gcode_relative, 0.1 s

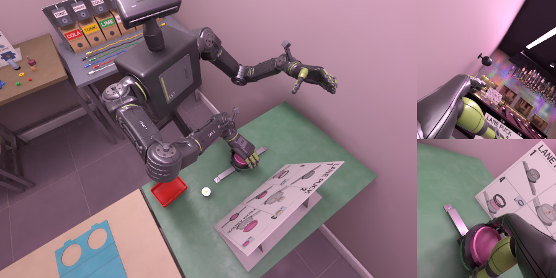R 438 1 68, 0 -1 -100, 99 16 0, 96, tips 17 -9 123, 21 103 125, 4 103 125, -13 99 122, -28 98 106. L 546 223 351, 40 -92 0, -85 -37 -38, 96, tips 15 12 123, 21 -106 124, 4 -106 125, -13 -107 122, -28 -104 102. Base. Camera 627 -401 870, -38 39 -83, 78 63 -6

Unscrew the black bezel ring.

T1 G91 G1 X-1.1 Y-0.5 Z-0.2 A0.1 B0.2 C11.1 S81.8
